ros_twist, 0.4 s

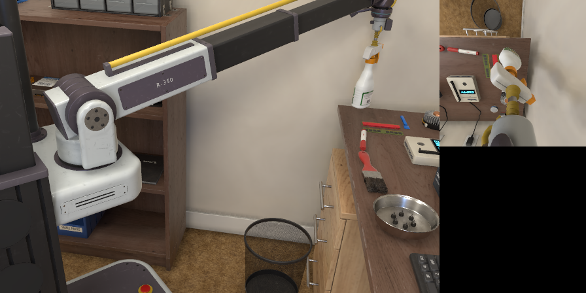R 1072 -42 994, 0 0 -100, 51 86 0, 0. Camera -267 -952 1393, 53 70 -47, 81 -59 4

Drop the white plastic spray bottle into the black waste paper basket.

twist: {linear: {x: -0.211, y: -0.003, z: 0.009}, angular: {x: 0.00, y: 0.00, z: 0.00}}
gripper: {position: 0.000}
